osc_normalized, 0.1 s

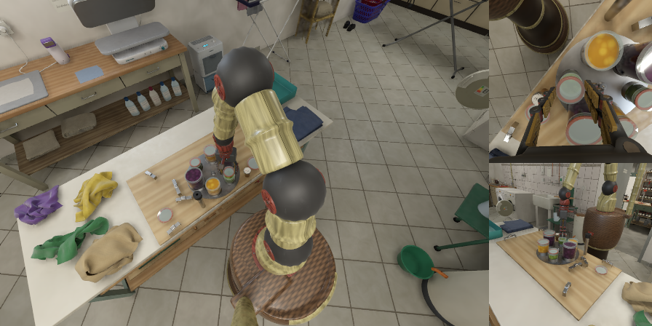R 476 -77 127, -1 0 -100, 70 71 -1, 62. Camera 34 150 1003, 42 -31 -85, -59 -80 0

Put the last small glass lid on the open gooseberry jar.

[-0.009, 0.002, -0.002, 0.002, -0.007, 0.000, 0.22]
